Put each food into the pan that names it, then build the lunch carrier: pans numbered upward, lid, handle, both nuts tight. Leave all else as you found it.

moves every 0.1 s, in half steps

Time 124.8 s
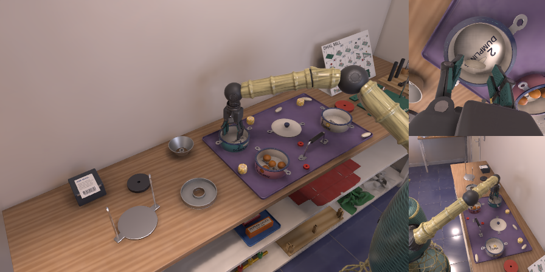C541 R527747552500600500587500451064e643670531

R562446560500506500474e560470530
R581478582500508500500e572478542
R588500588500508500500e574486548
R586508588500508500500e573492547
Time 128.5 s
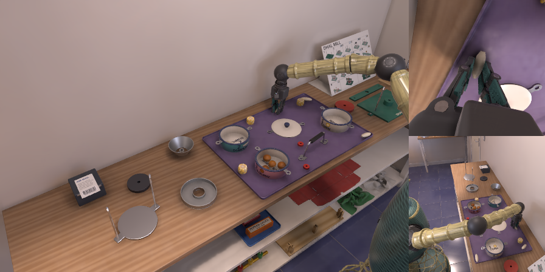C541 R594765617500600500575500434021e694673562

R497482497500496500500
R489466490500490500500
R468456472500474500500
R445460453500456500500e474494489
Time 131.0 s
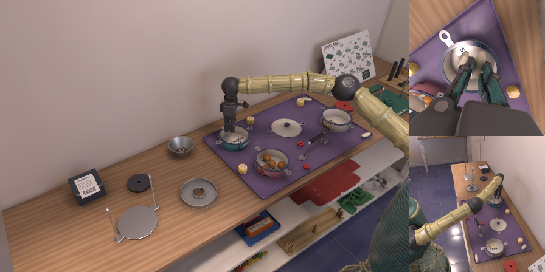C541 R524747559500600500524500597021e642684539

hold
hold
R501516498
R501534498
R501554498
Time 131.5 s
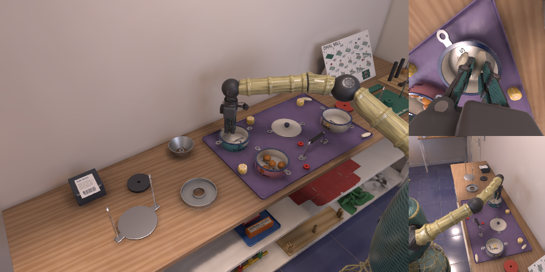C541 R524751559500600500524500597021e642685540

R500562500e500526513
R503554499e500524513
R503538499500500500507e499518508
R500516500e503508503
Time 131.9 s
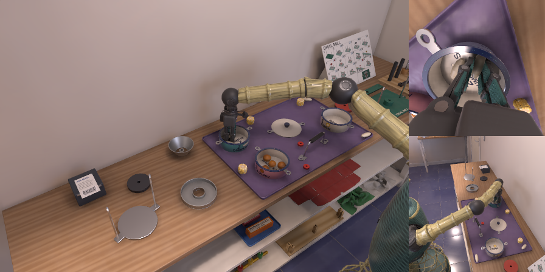C541 R524763559500600500524500597021e642690542

R500504500e499502502
hold
hold
hold
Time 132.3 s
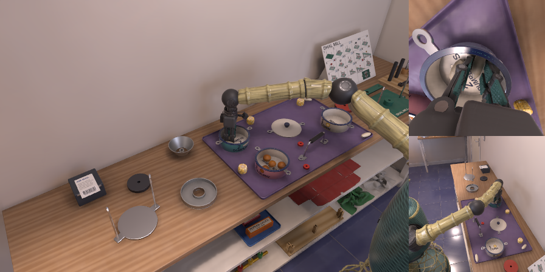C541 R524763559500600500524500597028e642690542

R500480500
R500458500
R503428499e505472491
R509406499e513462492
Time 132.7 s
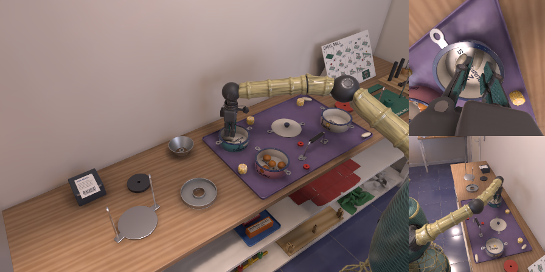C541 R525752559500600500524500597028e642687541

R536402500500496500500e540448506
R570412501497492501500e574440526
R601444502496488501500e602450547
R618476503494486500510e620464557
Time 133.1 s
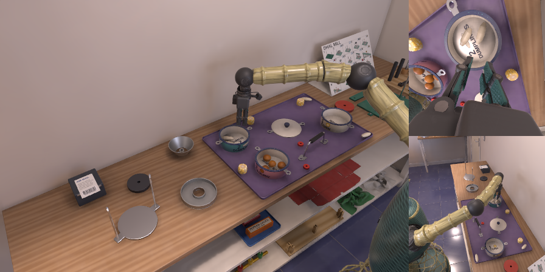C541 R541737559499600498517502599028e658675546

R623496501492486499500e624476557
R627502500492484499500e626484551
R627502500494484500500e624494546
R626502502492486499500e621500541
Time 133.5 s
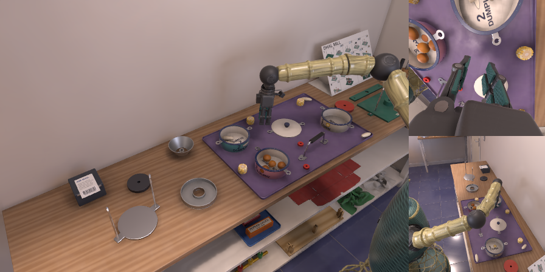C541 R569736559498600494506506600038e685671557

R626504502492486497500e620504534
R627504500492484497500e619510529
R627502500492484497500e620516526
R626502502494486498500e620520519
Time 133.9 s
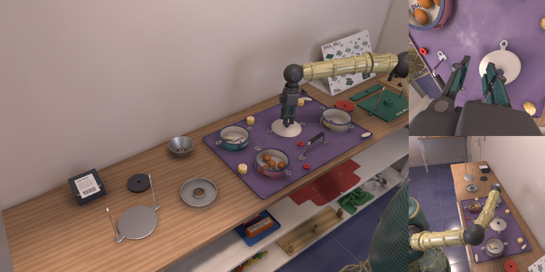C541 R596737560500599490495510599038e712672564

R625504502494486498500e618524514
R625504500492484497500e617528510
R625502500492484497500e618530503
R627504500492486497500e617538499
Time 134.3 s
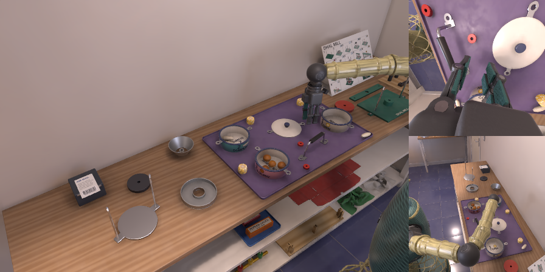C541 R623738560501599486484514598038e739678566

R627504500493486495500e616544494
R626504502493484495500e611548491
R625504502493484495500e611554486
R627502500495486496500
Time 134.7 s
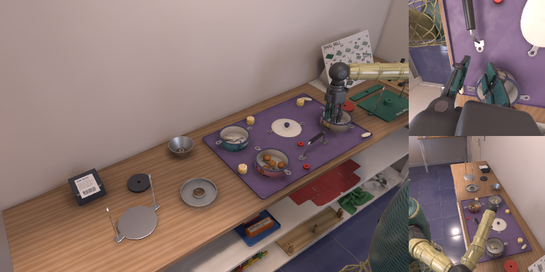C541 R651738560504598482473519594038e765689564

R627502500495486496500
R625502500493484495500
R625506502493484495500
R623512501493486495500
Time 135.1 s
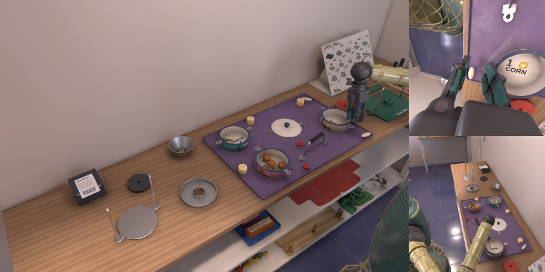C541 R679739561508597479463523590038e788704557

R608526500495488496500
R587540501497488497500
R551544499
R522540499
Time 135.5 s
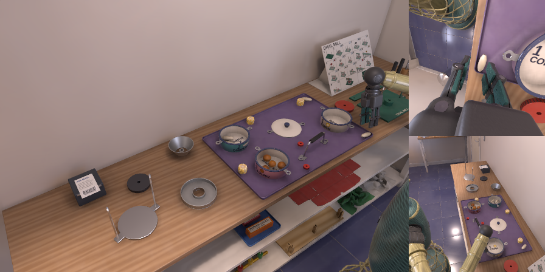C541 R694747561510597477458525587038e802720550

R503524497499498496500
R499508497
R498498499500500500500
R500498500
